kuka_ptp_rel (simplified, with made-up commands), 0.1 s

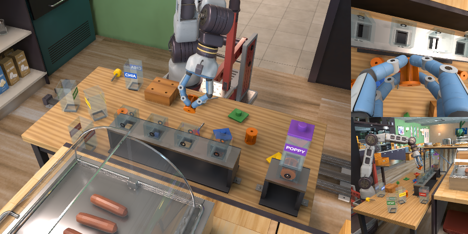R joints -40 11 91 -19 65 119, 794 299 202, 38 -8 -92, 27 -95 19, 1, tips 18 -10 143, 18 8 142, -18 18 147, -18 -18 147. Torso joints 165. Base. Camera 1538 699 865, -65 -40 -65, -52 86 -1

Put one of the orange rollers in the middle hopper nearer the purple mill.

PTP_REL {A1 0.19, A2 -0.31, A3 0.58, A4 -1.39, A5 -3.54, A6 2.77}
GRIP(0.0)
SET_thumb({thumb_x 0.0, thumb_y 2.0, thumb_z -0.8})
SET_index({index_x 0.0, index_y -1.7, index_z -1.0})
SET_middle({middle_x 0.0, middle_y -3.0, middle_z -3.0})
SET_ring({ring_x 0.0, ring_y 3.1, ring_z -3.0})
